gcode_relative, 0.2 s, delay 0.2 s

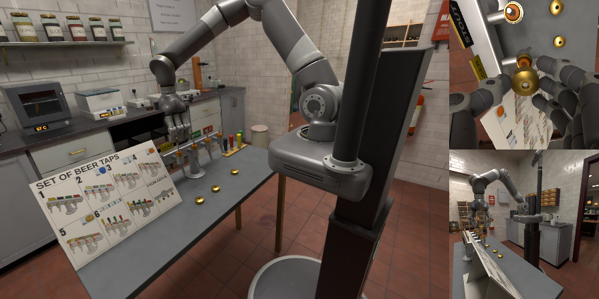R 567 231 1084, 0 0 -100, -98 18 0, 36, tips 0 -29 175, 30 24 177, 0 30 178, -30 24 177. Base. Camera -190 668 1392, 66 -62 -42, -70 -71 -6

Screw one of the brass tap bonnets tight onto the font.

G91 G1 X0.9 Y-1.2 Z-13.9 A0.0 B0.0 C0.0 S21.1
